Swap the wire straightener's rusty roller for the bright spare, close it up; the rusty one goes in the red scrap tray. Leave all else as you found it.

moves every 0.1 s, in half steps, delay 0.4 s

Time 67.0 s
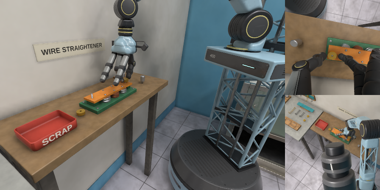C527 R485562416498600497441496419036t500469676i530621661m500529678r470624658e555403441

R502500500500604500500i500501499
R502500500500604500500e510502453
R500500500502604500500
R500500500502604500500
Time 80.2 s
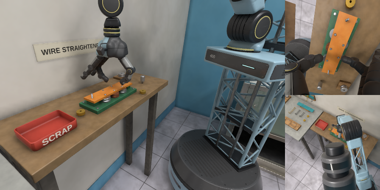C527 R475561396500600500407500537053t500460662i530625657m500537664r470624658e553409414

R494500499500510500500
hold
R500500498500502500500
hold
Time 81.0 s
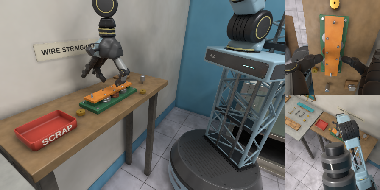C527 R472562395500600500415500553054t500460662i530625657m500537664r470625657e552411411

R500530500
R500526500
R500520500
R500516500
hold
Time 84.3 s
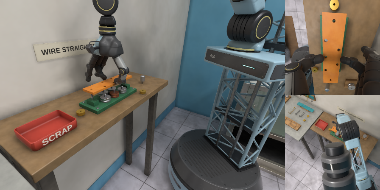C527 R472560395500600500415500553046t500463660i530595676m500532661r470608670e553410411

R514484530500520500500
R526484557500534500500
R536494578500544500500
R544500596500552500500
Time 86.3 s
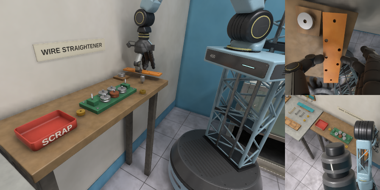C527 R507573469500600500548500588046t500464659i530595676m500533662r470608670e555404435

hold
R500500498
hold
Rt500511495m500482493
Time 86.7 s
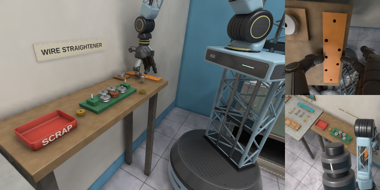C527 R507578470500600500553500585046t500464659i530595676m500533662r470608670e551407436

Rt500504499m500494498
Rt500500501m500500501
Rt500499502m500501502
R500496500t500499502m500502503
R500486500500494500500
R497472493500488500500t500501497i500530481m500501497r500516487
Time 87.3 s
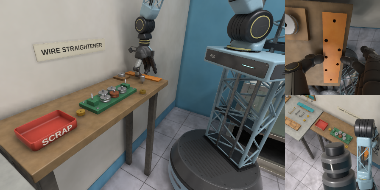C527 R507578470500600500553500585046t500464660i530595676m500533662r470608670e551407435

R491454476500474500500t500505496m500498496r500517486
R482446453502462500500
R472452430502454500500m500497499
R466466413500450498500t500501499m500496499
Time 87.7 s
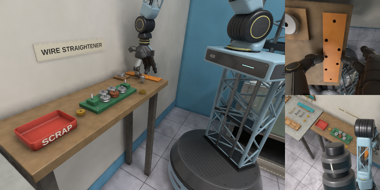C527 R507576470500600500550500586049t500463662i530595676m500535664r470608670e553406435

R461482406500448498500m500496500
R460488401500446500500t500502500m500499499
R463492400500446500500t500505500i500499501m500497499r500503497
R462494402500448500500t500502501i500500499m500499500
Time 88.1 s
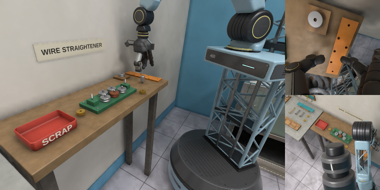C527 R503566459499600501525499597042t500467657i530624658m500532660r470620661e561401428

R460496401500448500500
R460494401500448500500i500501499r500503497
R462492402500448502500t500499500i500505496r500503497
R462494402500448502500i500505496r500503497
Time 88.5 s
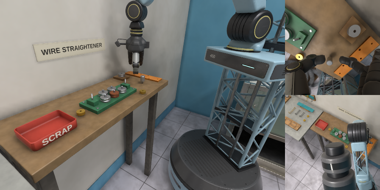C527 R495563438500600502486498599036t500469657i530624657m500529659r470619662e562402421

R460496401500446502500r500504497
R462498402500448500500
R466500411500452500500
R470504422500458502500r500505496
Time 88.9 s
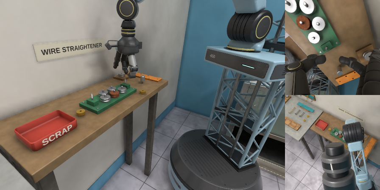C527 R487562418499600502450497587036t500469658i530624658m500529660r470617664e560404415

R479512446500470502500r500505496
R486516468498480502500r500504496
R495512487498490500500
Rr500503497
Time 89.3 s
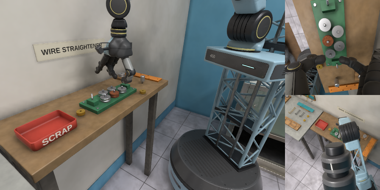C527 R479562398498600503423497563037t500469658i530624658m500529660r470620661e557408409

Rr500503497
hold
hold
R500512500
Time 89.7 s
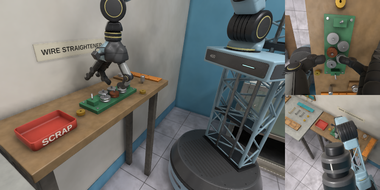C527 R476564392497600502415497553036t500469658i530624658m500529660r470621660e554410408

R500524500500500502500r500503497
R500530500
R502526500
R502520500r500503497
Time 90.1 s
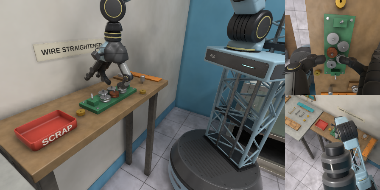C527 R476564392497600502415497553036t500469658i530624658m500529660r470621661e554411408

R500516500
Rr500503497
Rr500506495
R500500500
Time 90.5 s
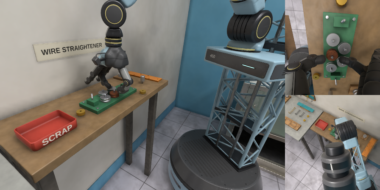C527 R477570392496600502415496553036t500469658i530624658m500529660r470619662e551413407

Rt500504500i500501499m500497500
Rt500505500m500495500r500503497
Rt500505500
Rt500499500m500495500
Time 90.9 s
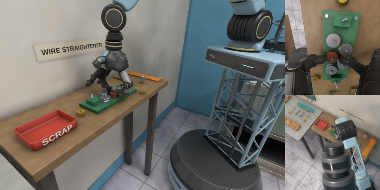C527 R476572392496600502415496553036t500469658i530624658m500529660r470620661e551414407

Rt500503498i500501499m500494497r500499500
Rt500510495i500498501m500482491r500494505
Rt500518490i500495504m500472483r500493506
Rt500520489i500492506m500470481r500492506
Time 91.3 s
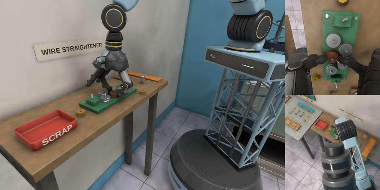C527 R476572392496600501415496553032t500471659i530623659m500526661r470624658e551414407

Rt500521489i500494505m500468481r500492506
Ri500496503r500492506
Ri500498501r500492505
Ri500498501m500468480r500492505
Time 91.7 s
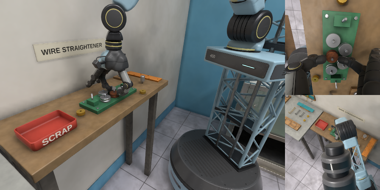C527 R476572392496600501415496553031t500471658i530616664m500526660r470619662e551414407

Ri500498501r500492505
Ri500495503r500492505
R500496500i500494503r500492504
R500494500i500495503r500493503
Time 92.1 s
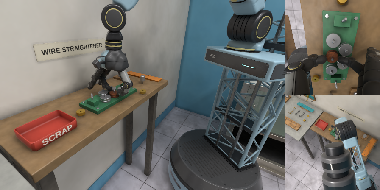C527 R476572392496600501415496553031t500471658i530609669m500526661r470609669e551414407

R500490500i500496502r500495502
R500484500i500495502r500496502
R500474500
R500466500
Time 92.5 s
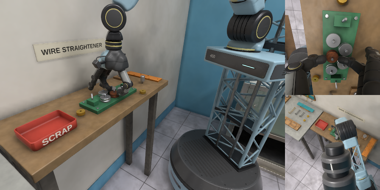C527 R476571392497600501415496553031t500471659i530604672m500526661r470599674e551414407

R502460500i500496502
R499460496500496500500
R493458484500490500500
R484468460500482500500
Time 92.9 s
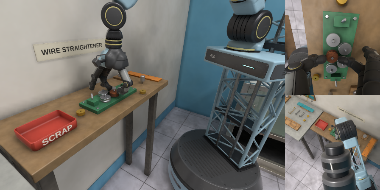C527 R476569392496600501415496553031t500471659i530598675m500525661r470595676e553412408

R475488435500470500500
R467504415500460500500
R461508406502456500500
R456508402500456500500
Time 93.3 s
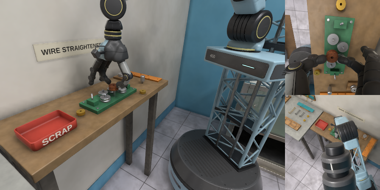C527 R475561390496600501413496549031t500471659i530595676m500525661r470594677e556409408

R449508405500456502500
R442508411498454502500
R435508414498454502500
R427510421500456502500
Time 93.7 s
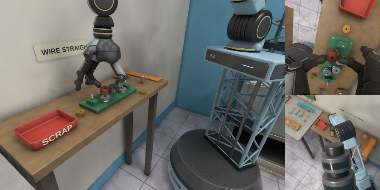C527 R468561372496600501403496522031t500471659i530595677m500525661r470594677e550416402

R424510426500456502500
R425506430498456502500
R429506439498460502500
R441506452498468502500
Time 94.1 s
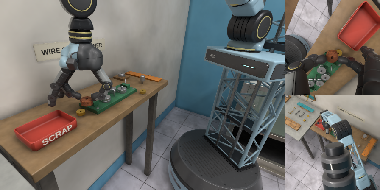C527 R456563354496600499401496490031t500471659i530595677m500525661r470594677e540429397

R458504466498478502500
R475500482498488502500
R492498492500494502500
R500498498500498502500
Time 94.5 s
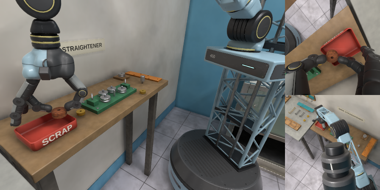C527 R441564340496600498408496461031t500471659i530595677m500525661r470594677e531444394

hold
R500498502
hold
hold
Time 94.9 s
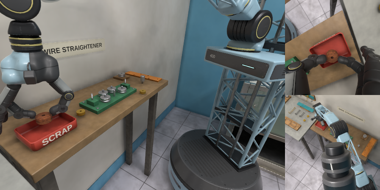C527 R436565336496600497412495453031t500471659i530595677m500525661r470594677e529448393

hold
R497514495
R495530493
R495540495t500522487m500469481
R498534500
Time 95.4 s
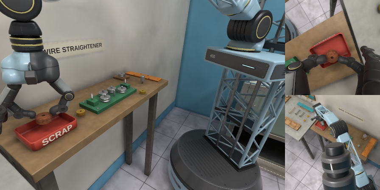C527 R436565336495600497412494453031t500471659i530595677m500525661r470594677e529448393

R500518500
R502508500
hold
hold
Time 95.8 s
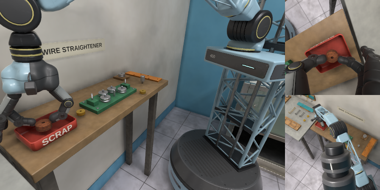C527 R435572335495600497412495453031t500471659i530595677m500525661r470594677e527452392

hold
hold
R500500500
R500504500
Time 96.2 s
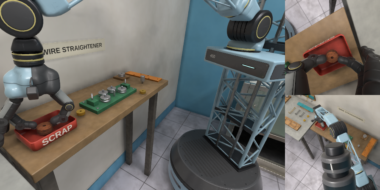C527 R436573335495600497412494453031t500471659i530595677m500525661r470594677e527453392

R500508500
R500508500
R500506500
R500498500
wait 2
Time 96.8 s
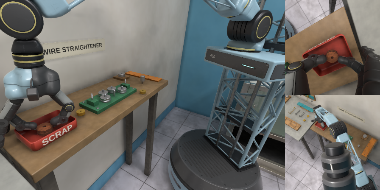C527 R435574335495600497412494453031t500471659i530595677m500525661r470594677e527454392

hold
hold
hold
Rt500511494m500482492
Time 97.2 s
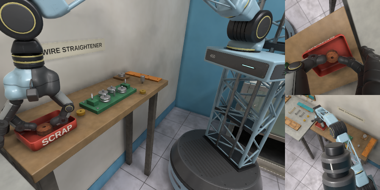C527 R435574335495600497412494453031t500471659i530595677m500525661r470594677e527454392

Rt500500499m500499500
Rt500499500m500501500
R502494500
R502482502500498500500t500498500m500502499
R502470509500496500500i500509496r500509496
R508456528502494500500t500497500i500517491m500504500r500519490
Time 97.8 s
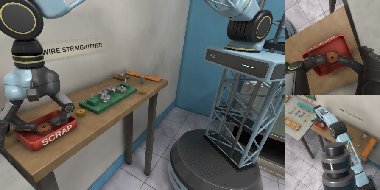C527 R435574335495600497412494453031t500471659i530595677m500526661r470594677e527454392

R516448551502492500500i500521487m500503500r500519489
R524454575500492500500t500499499i500518487r500516490
R529470592500490500500i500512491r500512491
R533488603502490498500i500509493m500500499r500510492
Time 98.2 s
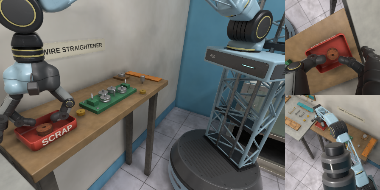C527 R436569338495600497413494451035t500469659i530603673m500528661r470602673e528449394

R534494604502490498500i500506495r500507494
R534498604502490498500
R533498603502490500500r500502498
R533498601502490500500i500503498
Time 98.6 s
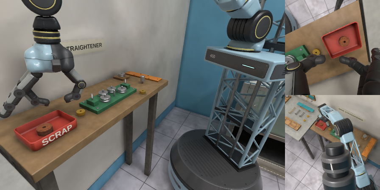C527 R442562355494600497417494445038t500468658i530621660m500530661r470620661e533434405

R533498601502488498500
R533498603502488498500i500502498
R532500605502490498500
R533500603502490500500
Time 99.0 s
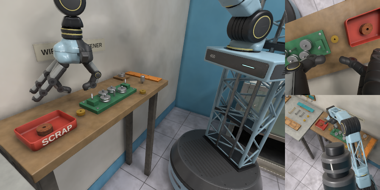C527 R449562377494600498421494439038t500468658i530623659m500529660r470624658e537424417

R533498603502490500500
R534498604502490498500
R533498603502490498500
R533500601502490500500
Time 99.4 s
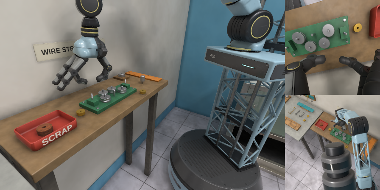C527 R456561398494600499426495432038t500468658i530625657m500529660r470624657e541416429

R533500601502490500500
R534500604502490500500
R533500603502490500500
R533500603502490500500
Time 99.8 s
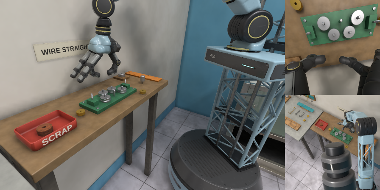C527 R463561419493600499432495427038t500468658i530625657m500529660r470624657e546411441

R533500601502490500500
R530506595500492498500
R527510582500492498500
R518516557502494500500
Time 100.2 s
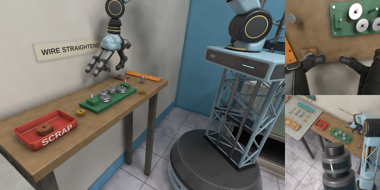C527 R470561441493600500438495422038t500468658i530625657m500529660r470624657e551407452

R511516533502496500500
R505512513
hold
hold
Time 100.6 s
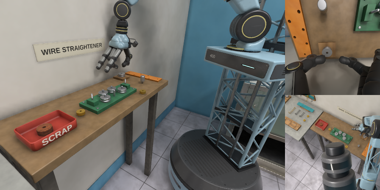C527 R475563458493600500442495418038t500468658i530625657m500529660r470624657e554406462

hold
hold
hold
R500514500
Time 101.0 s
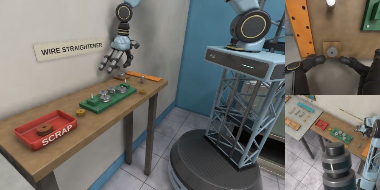C527 R476565460493600500443496418038t500468658i530625657m500529660r470624657e553407463

R500526500
R500532500
R500526500
R500520498
R500516500
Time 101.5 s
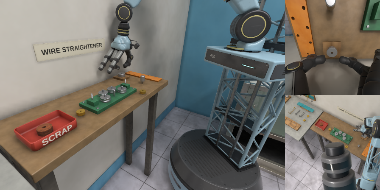C527 R476567460493600500443496418038t500468658i530625657m500529660r470624657e552408463

R500510500502500502500
hold
hold
Rt500502500m500499500
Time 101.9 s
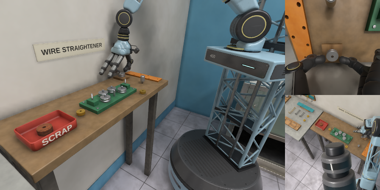C527 R476572460493600500443496418038t500468658i530625657m500529660r470624657e549410463

Rt500505500m500495500
hold
Rt500504500m500495500
Rt500499500m500499500
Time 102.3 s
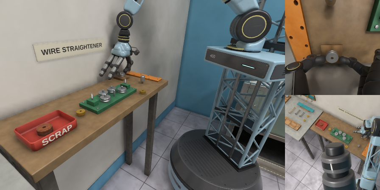C527 R476573460492600501443496418037t500469658i530625657m500529660r470624657e549410462

Rt500501499i500498502m500495498r500498502
Rt500504498i500493506m500491496r500493506
Rt500506497m500488495
Ri500492506r500492506
Rt500507497i500492506m500487495r500492506
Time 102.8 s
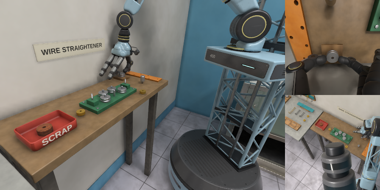C527 R476573460492600501443496418032t500471658i530625657m500526660r470624657e549410462

Ri500492506r500492506
Ri500492505r500492505
Ri500492505r500492505
R500498500i500492505r500492505
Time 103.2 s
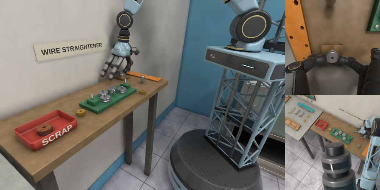C527 R476573460492600501443496418031t500471658i530615664m500526660r470615665e549410462

R500484500i500492505r500492505
R499470496i500492504r500493504
R500464473
R502468445
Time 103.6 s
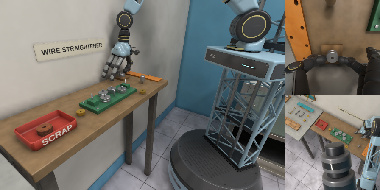C527 R476573460492600501443496418031t500471658i530606671m500526661r470606671e549410462

R500474414i500496502r500498501
R502480398500504498500
R502488400500526498500
R501490412500550500500
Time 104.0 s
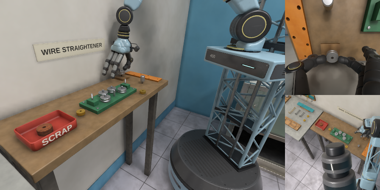C527 R476567454492600501443496418031t500471658i530598675m500526661r470599675e552407459

R501490420500562500500
R501490422500566500500
R501494422500566500500
R501494422500568500500
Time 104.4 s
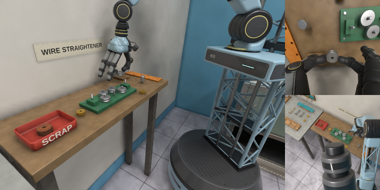C527 R476564435493600502429496430031t500471658i530595677m500526661r470598675e553405445

R501492420500572500500
R500492418502574500500
R503494413502578500500
R500498408502580500500
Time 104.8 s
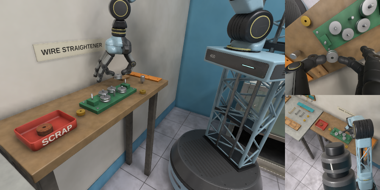C527 R476562419495600505404496471031t500471658i530595677m500526661r470598675e554406428

R500502418500574502500
R501508441500556502500
R501510469500534500500
R501506488500514500500
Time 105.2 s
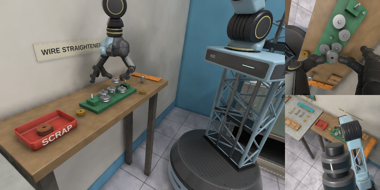C527 R476561401498600508403496526031t500471658i530595677m500526661r470598675e556409410

hold
hold
R500498502500500500500
hold
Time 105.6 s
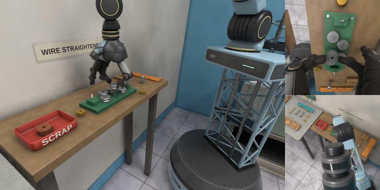C527 R476563392500600508415496552031t500471658i530595677m500526661r470598675e556412402

hold
hold
R500500500
R500504498
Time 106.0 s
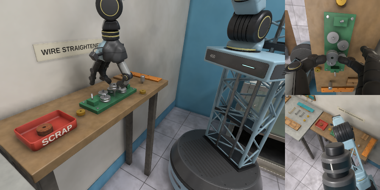C527 R476563392500600508415496552031t500471658i530595677m500526661r470598675e556412402

R498508498
R498510498
R500510500
R502508500
R500508500
